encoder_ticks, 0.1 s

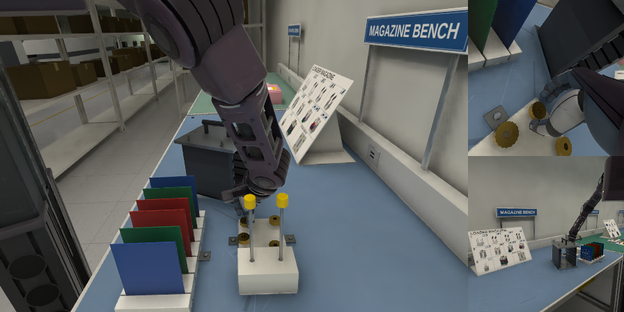R joints 36 50 -99 63 -27 30 54, 323 -254 27, 0 0 -100, 18 98 0, 36, tips 13 15 105, 20 63 105, 5 64 106, -8 34 56, -18 33 51. Torso joints 927. Base. Camera 78 -677 415, 43 80 -43, 87 -49 -6
2455,2614,917,2762,1741,2385,2665,36,13,15,105,20,63,105,5,64,106,-8,34,56,-18,33,51,927,0,0,2048

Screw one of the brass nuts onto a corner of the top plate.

2441,2597,929,2730,1749,2394,2648,35,13,15,105,20,63,105,5,64,105,-8,34,56,-18,33,51,927,0,0,2048
